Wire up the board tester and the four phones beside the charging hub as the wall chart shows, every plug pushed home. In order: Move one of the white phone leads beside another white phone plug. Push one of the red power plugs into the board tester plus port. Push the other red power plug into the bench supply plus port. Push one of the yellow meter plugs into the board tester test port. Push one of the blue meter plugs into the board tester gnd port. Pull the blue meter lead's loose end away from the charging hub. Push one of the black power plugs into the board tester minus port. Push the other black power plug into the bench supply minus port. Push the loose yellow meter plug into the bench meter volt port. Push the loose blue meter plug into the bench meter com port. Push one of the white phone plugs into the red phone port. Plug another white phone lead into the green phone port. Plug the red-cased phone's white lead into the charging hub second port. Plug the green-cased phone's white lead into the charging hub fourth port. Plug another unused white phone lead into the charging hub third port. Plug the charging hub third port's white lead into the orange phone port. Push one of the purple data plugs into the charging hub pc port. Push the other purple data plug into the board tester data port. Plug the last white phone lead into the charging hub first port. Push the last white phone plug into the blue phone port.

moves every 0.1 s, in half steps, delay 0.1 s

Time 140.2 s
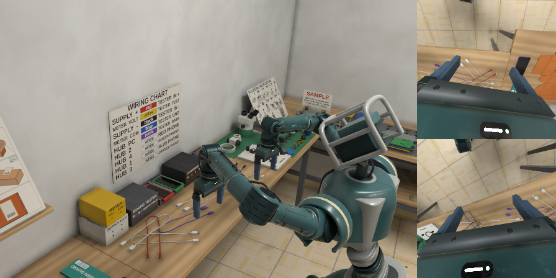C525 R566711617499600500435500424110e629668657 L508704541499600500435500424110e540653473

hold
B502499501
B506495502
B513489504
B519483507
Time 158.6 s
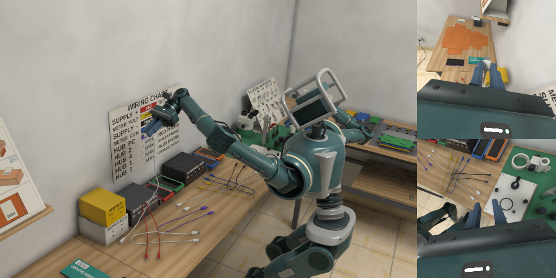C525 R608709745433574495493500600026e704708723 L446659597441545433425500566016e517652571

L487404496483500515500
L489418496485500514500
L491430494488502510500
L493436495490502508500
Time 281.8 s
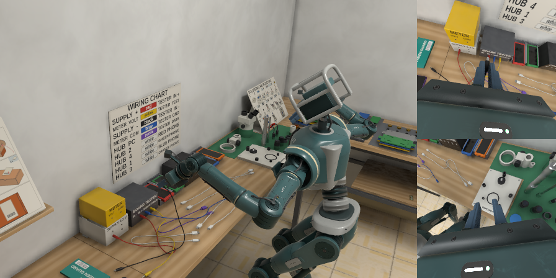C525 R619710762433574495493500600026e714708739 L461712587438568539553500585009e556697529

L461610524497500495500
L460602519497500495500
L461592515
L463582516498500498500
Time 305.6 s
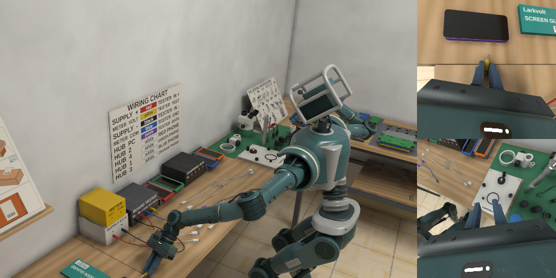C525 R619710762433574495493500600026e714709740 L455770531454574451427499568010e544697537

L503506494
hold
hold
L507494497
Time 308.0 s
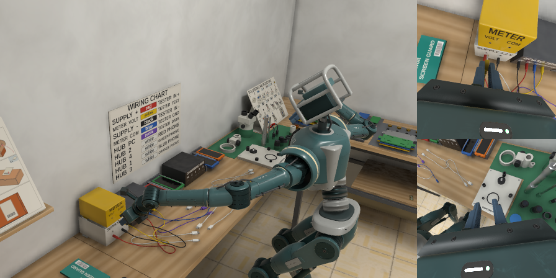C525 R619710762433574495493500600026e714709740 L426741568443575535553500585010e533693547

L482504511
L491500504
L495500503
hold
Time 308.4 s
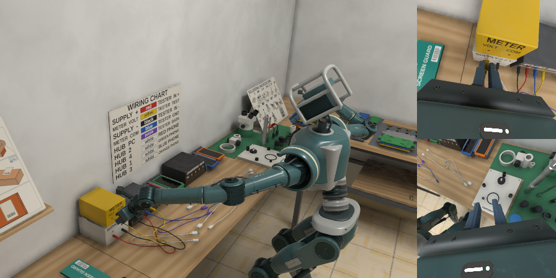C525 R619710762433574495493500600026e714709740 L423742570443575535553500585010e528694553

hold
L498498500
hold
hold
hold
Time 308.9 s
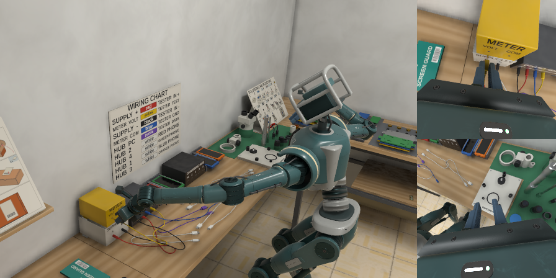C525 R619710762433574495493500600026e714709740 L422742570443575535553500585010e528694554

hold
L497500504
L493500505
L491500506
L491500504
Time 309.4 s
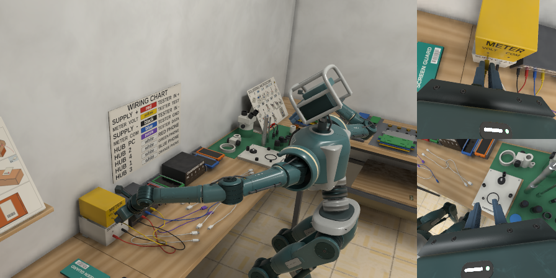C525 R619710762433574495493500600026e714709740 L421742571443575535553500585010e527694555

L493500507
L493500505
hold
L497500504
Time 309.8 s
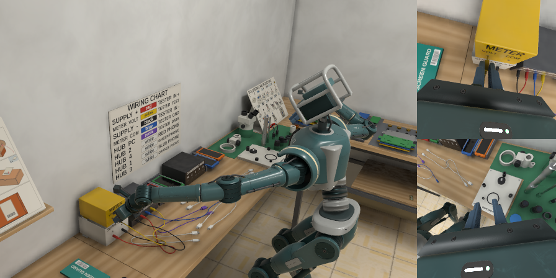C525 R619709762433574495493500600026e714709740 L420742571443575535553500585010e526694557

hold
hold
L495500505
L490500508
L488500510
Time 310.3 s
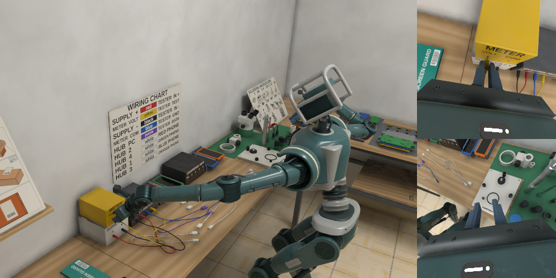C525 R619709762433574495493500600026e714709740 L420742572444575535553500585010e525694558

L486500512
L486500512
L483500513
hold
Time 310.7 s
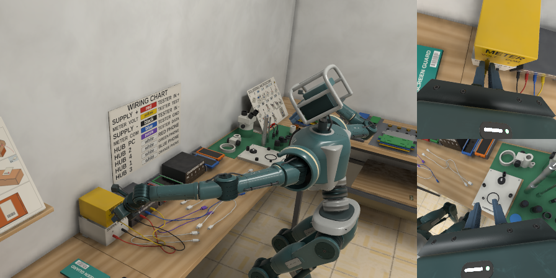C525 R619709762433574495493500600026e714709740 L418742572444576535553500585010e523695562

hold
L495500505
L499500504
L502500502
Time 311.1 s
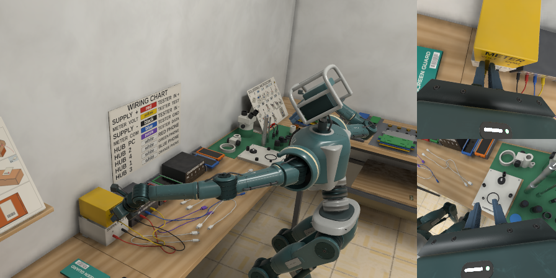C525 R619709762433574495493500600026e714709740 L418742573444575534553500585010e522695563

L504500501
hold
hold
hold
L504498501502502500510
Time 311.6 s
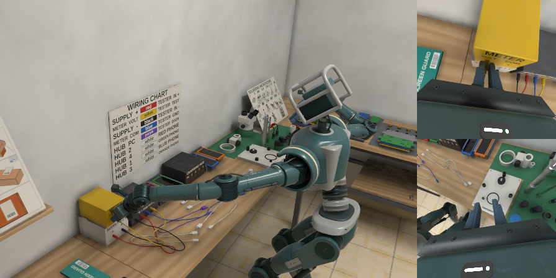C525 R619709762433574495493500600026e714709740 L418742573443574534552501585010e523695561

hold
L504498501500500498500
hold
L502496498
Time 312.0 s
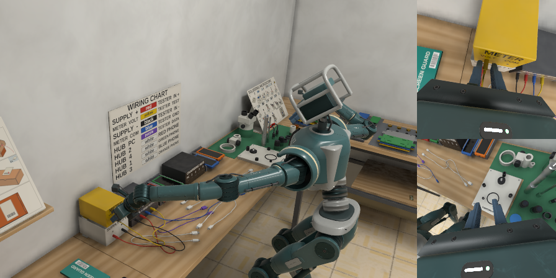C525 R619709762433574495493500600026e714709740 L418742573443574535552500585020e524695560

L507484495
L516470489
L526458482
L530458479
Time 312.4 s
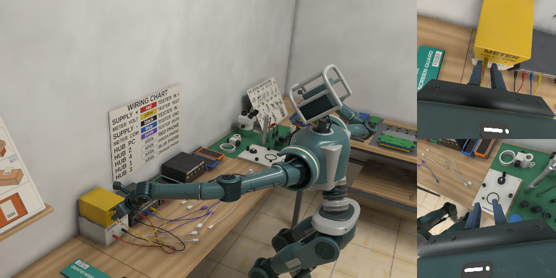C525 R619710762433574495493500600026e714709740 L421737571443575535552500585020e526693557

L528468483
L516482491
L507494497
hold
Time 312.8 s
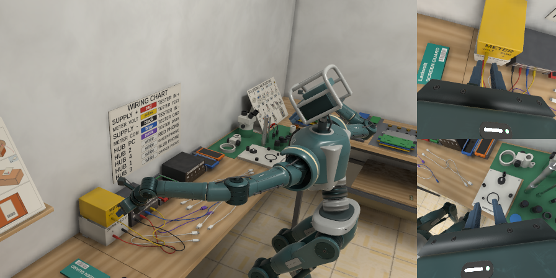C525 R619710762433574495493500600026e714709740 L425731568443574535552500585020e531690549

L500500500
hold
L505500505500504500500
L514502513500508500500
L530504528500516500500
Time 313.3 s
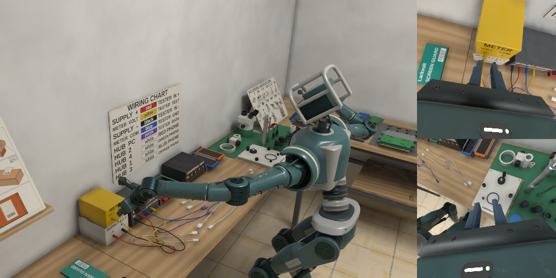C525 R619710762433574495493500600026e714709740 L426731569444574536554500584020e532690549

L551508544500526500500
L570512561500536500500
L586514574502544500500
L595516582502548498500
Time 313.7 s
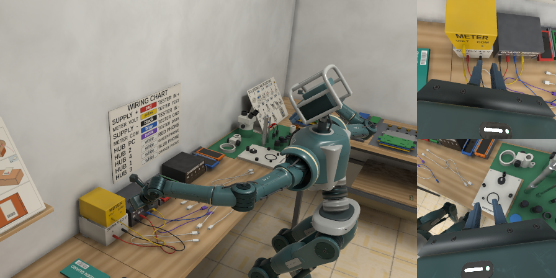C525 R619709762433574495493500600026e714709740 L438733580452574547571501571020e537692543

L599516583500552498500
L599516583500552498500
L601516583502552498500
L599516581502552498500
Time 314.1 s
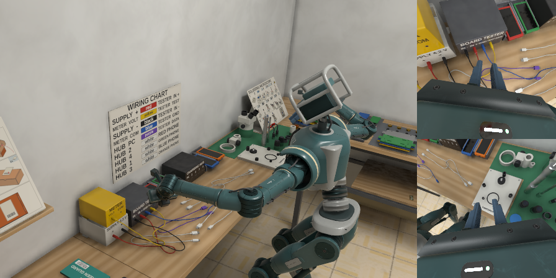C525 R619710762433574495493500600026e714709740 L459737598473575561591500540020e543694538

L599516581500552498500
L600516579500550498500
L600516579500550498500
Re502500500 L600516579502550498500e481492515
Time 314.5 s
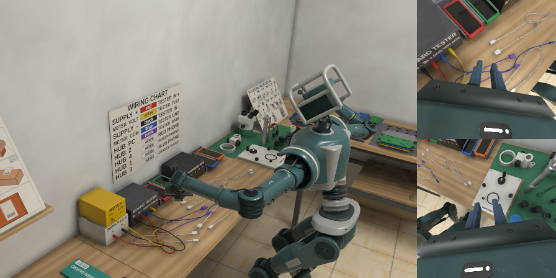C525 R619710762433574495493500600026e714709740 L480740616497575566600500504020e543695537

L600516577502552500500
L596512574502550500500
L598516575500550498500
L598516575500550498500
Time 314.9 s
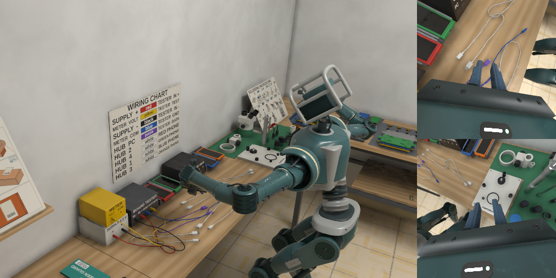C525 R619709762433574495493500600026e714709740 L501744633522574563594501467020e539693541

L599516573500552498500
L597516570500552500500
L595518570500552500500e447494578
L588522565500548500500e451496583
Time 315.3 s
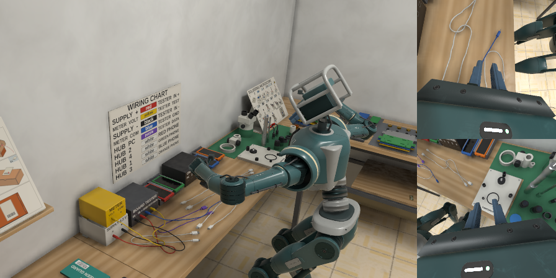C525 R619709762433574495493500600026e714709740 L522747649544575550574500433020e529692553

L577528557500536498500e463500573
Re500508502 L566534550502522498500
L555538546502510500500
L542534536
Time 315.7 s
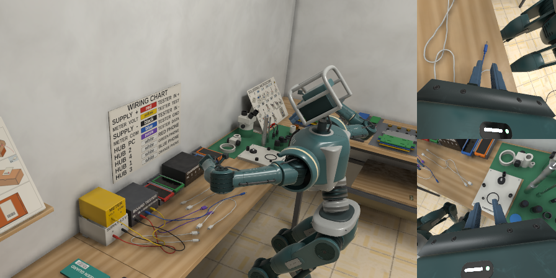C525 R619709762433574495493500600026e714709740 L538754662555574538557500417020e520692569

L527528521
L512516510
L503508505
hold
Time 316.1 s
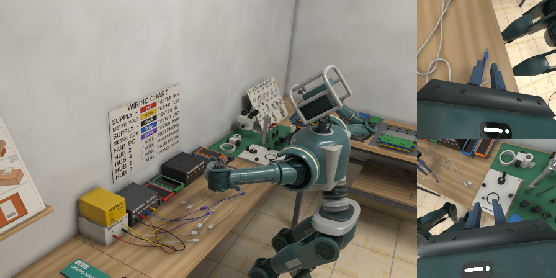C525 R619710762433574495493500600026e714709740 L543759666555574538556500417020e517694575

hold
L500500500
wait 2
L507508505
L516516511
L527526519
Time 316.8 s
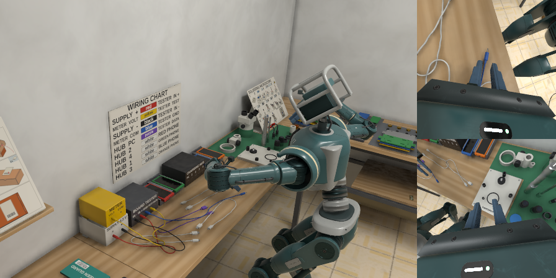C525 R619709762433574495493500600026e714709740 L544760667555574538556500417020e517694575

L533532522
L529534519
L520530512500502500500
L511526506
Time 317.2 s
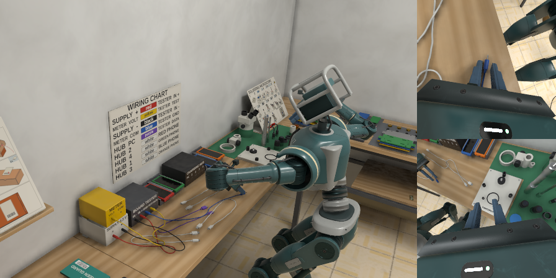C525 R619710762433574495493500600026e714709740 L550767671555574538556500417020e516697581

L505520505500500500500
L502512502
L502508500500500500481
hold
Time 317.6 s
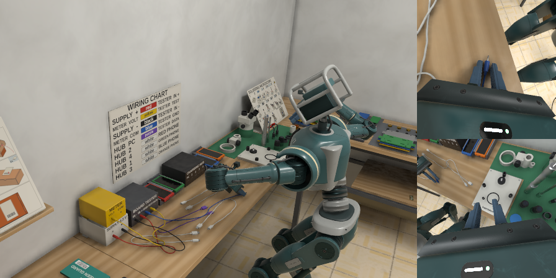C525 R619709762433574495493500600026e714709740 L551770672556574538556500417019e515699583

hold
L505508497498500500500
hold
hold
L501496494
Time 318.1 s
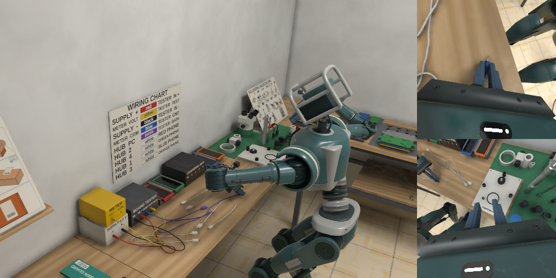C525 R619710762433574495493500600026e714709740 L551770672555574538556501417010e515699583

L496482491
L486456489
L478438484500498500500
L470428472500488500500
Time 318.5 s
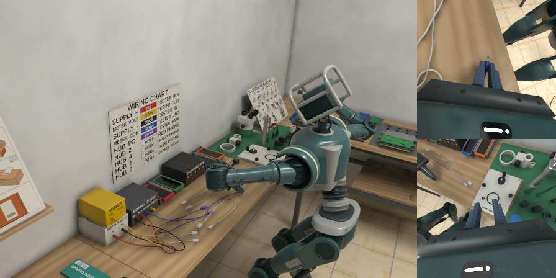C525 R619710762433574495493500600026e714709740 L549764670555574538556500417010e516697581

L463424459500476500500
L455418445500468500500
L448414438498462500500e551472399
Re500500498 L445416433498462500500e563480399
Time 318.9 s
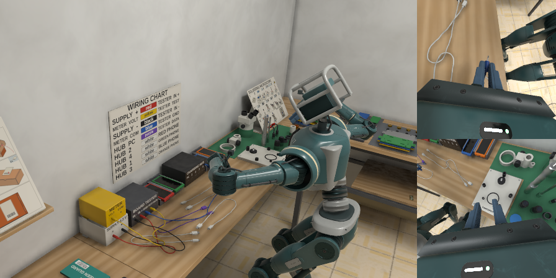C525 R619709762433574495493500600026e714709740 L540746660547574548571501430010e522691564

L439422430500462500500
L436432428500460500500
L429436422500460500500
L423444419500460500500
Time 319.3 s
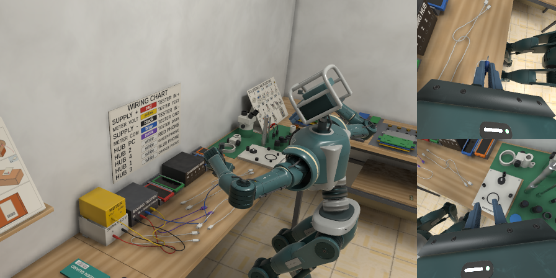C525 R619709762433574495493500600026e714709740 L527730644530574560589501454010e536690544

L419452418500460498500
L416456414502460498500
L416460414502460500500
L416462414500460502500
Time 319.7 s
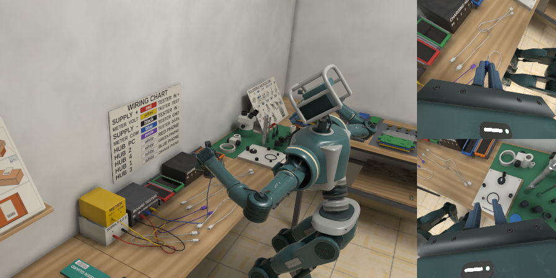C525 R619709762433574495493500600026e714709740 L510719626512573568598500482010e549695533

L414462413500462500500
L414460413500462500500
L412462411500460500500e508510499
L412468411502458502500
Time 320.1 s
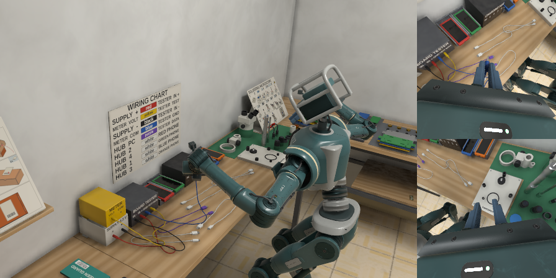C525 R619709762433574495493500600026e714709740 L493711606492572569599500511010e555697530

L408478412502456502500
L403500416498454500500
L400522423496454499500
L402548434496456499500
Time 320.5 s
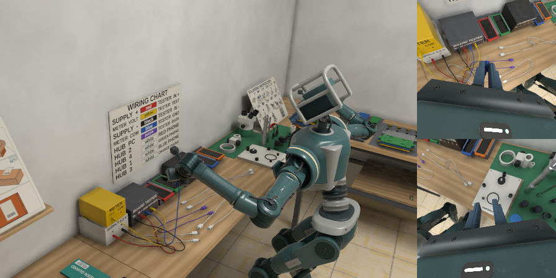C525 R619709762433574495493500600026e714709740 L473708587471572563591499542010e555698530

L406570445496458499500
L408584457496456499500
L410590470494456499500
L415590487496460501500
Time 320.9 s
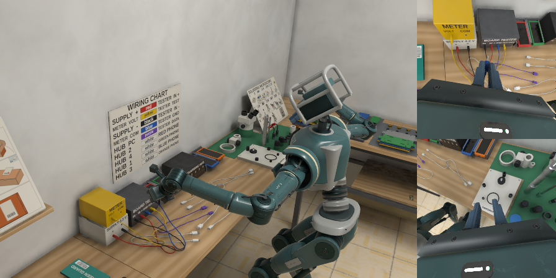C525 R619709762433574495493500600026e714709740 L454723576454574550572499569010e551696532

L418584502498466502500
L429568512498474502500
L442548518498482502500e456488541
L451530524500490502500e460486542
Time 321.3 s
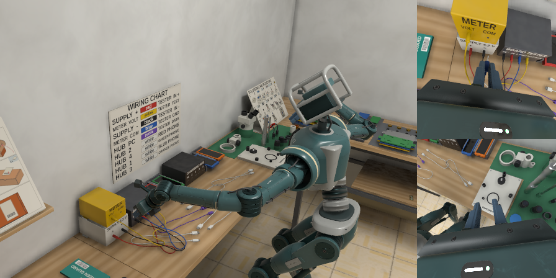C525 R619709762433574495493500600026e714708740 L436739576444574536554500584010e540693540

L459518527
L469508523
L481504515498500500500
L489500506
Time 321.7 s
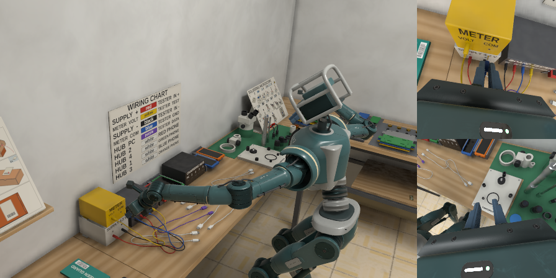C525 R619710762433574495493500600026e714709740 L430742580443574535553500585010e534692546

L495500503
L498500502
hold
L500500502
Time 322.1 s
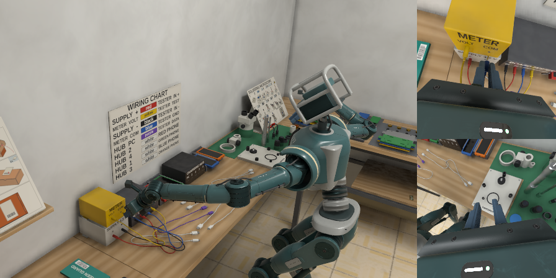C525 R619710762433574495493500600026e714709740 L428742581443574535553500585010e533692548

hold
hold
hold
L495500503
L493500505
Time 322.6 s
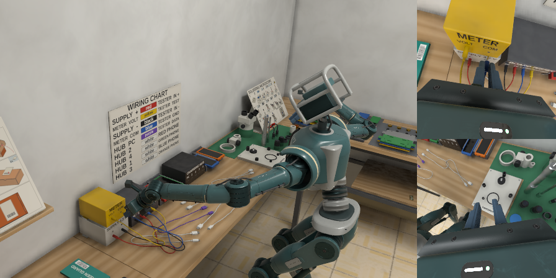C525 R619710762433574495493500600026e714709740 L428742581443574535553500585010e533692548

L491500506
L491500504
L491500504
L493500505
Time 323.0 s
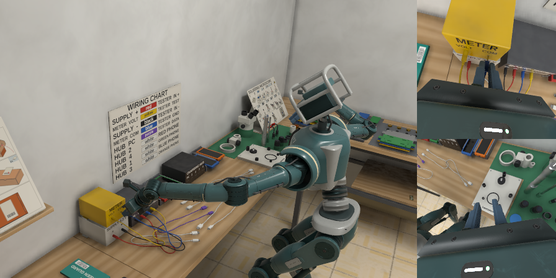C525 R619710762433574495493500600026e714709740 L426742582443574535553500585010e531692550

L495500503
hold
hold
L495500505
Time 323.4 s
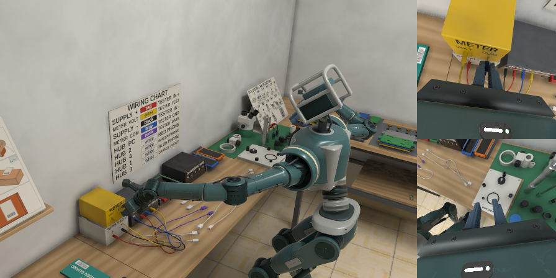C525 R619709762433574495493500600026e714709740 L426742582443575535553500585010e530692551

L490500508
L486500510
L486500510
L486500510
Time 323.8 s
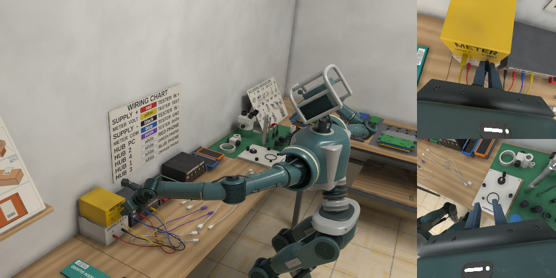C525 R619709762433574495493500600026e714709740 L425742583444575535553500585010e529692552

L484500511
L484500511
hold
L486500508
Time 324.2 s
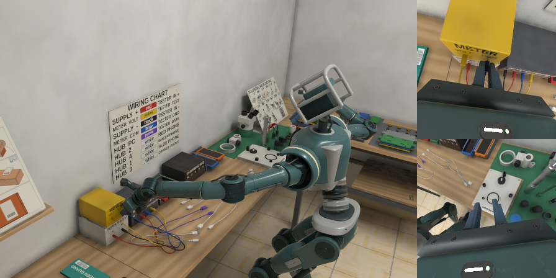C525 R619709762433574495493500600026e714709740 L424742583445576535553500585010e528692554

L491500506
L493500505
L495500503
hold
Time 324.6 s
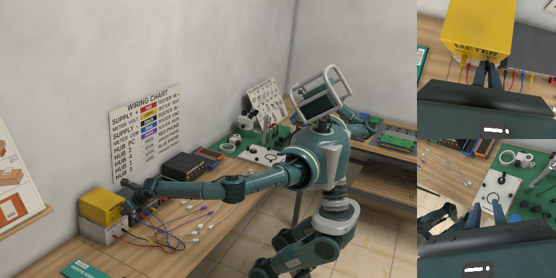C525 R619709762433574495493500600026e714709740 L424742583444575535553500585010e528692553

hold
hold
L497498504500500498500
L498498502497500495500
L498496502494500491500
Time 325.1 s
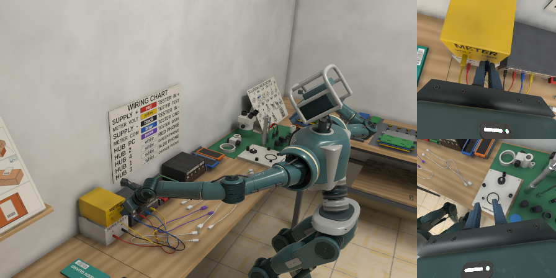C525 R619709762433574495493500600026e714709740 L424742583445576535553500585010e528692553

L498496502492498488500
L493496505
L488496508
L484496509500500502500
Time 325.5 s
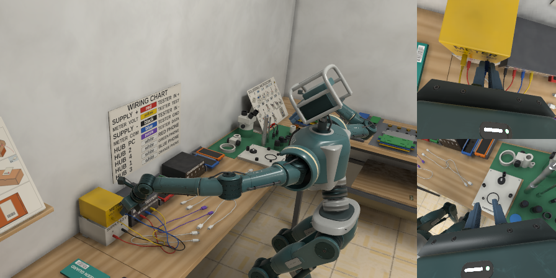C525 R619709762433574495493500600026e714709740 L424742583450581531552500585010e526690557

L482496511
L482496511
hold
L486496510
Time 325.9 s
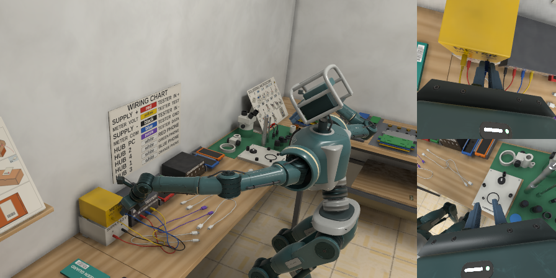C525 R619709762433574495493500600026e714709740 L424742583452582531553500585010e525691559

L489496506
L493496505
L495496503
L495496503
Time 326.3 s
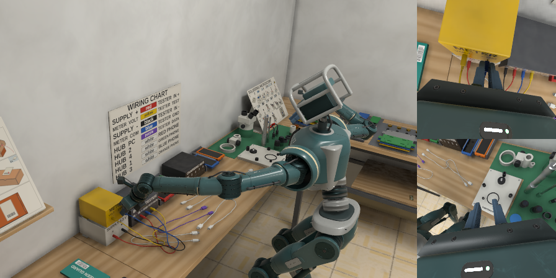C525 R619709762433574495493500600026e714709740 L424742583451581531553500585010e525690558

hold
hold
L497496504503500507500
L497496504506500509500
L498498502512500514500
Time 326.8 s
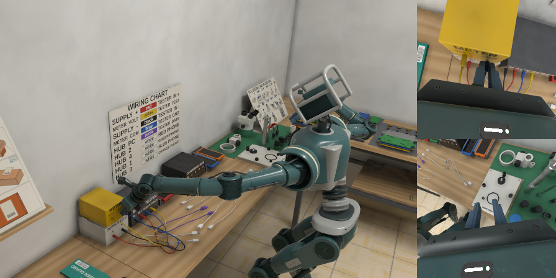C525 R619709762433574495493500600026e714709740 L424742583449580531552500585010e526691556

L500500502513500521500
L500500502513500521500
L497500504509500516500
L493500505506500509500
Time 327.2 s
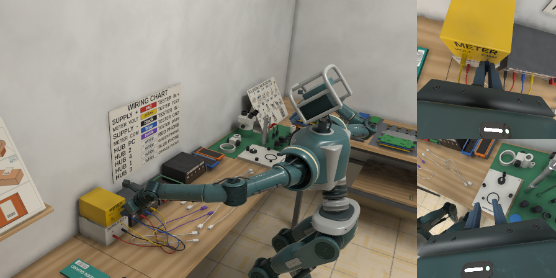C525 R619709762433574495493500600026e714709740 L425742583440571537552500585010e531693550

L488500508
L486500512
L481500513
hold
